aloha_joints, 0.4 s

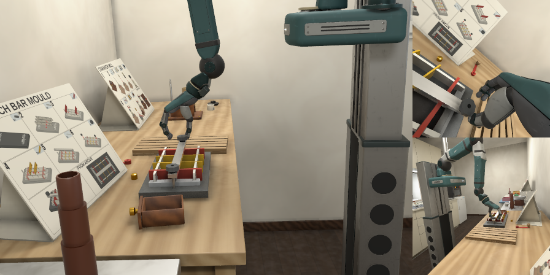R joints 2 64 124 -45 0, 482 0 82, 0 0 -100, 100 -4 0, 39, tips 15 19 125, 23 72 126, 6 74 125. Torso joints 869. Base. Camera 183 1248 412, 16 -95 -26, -99 -15 -5
[0.037, 1.121, 2.164, -0.791, 0.004, 0.41, 0.015, 0.019, 0.125, 0.023, 0.072, 0.126, 0.006, 0.074, 0.125, 0.869, 0.000, 0.000, 0.000]

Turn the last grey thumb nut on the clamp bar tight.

[-0.021, 1.120, 2.176, -0.800, 0.001, 0.41, 0.015, 0.020, 0.124, 0.024, 0.073, 0.126, 0.006, 0.074, 0.125, 0.869, 0.000, 0.000, 0.000]
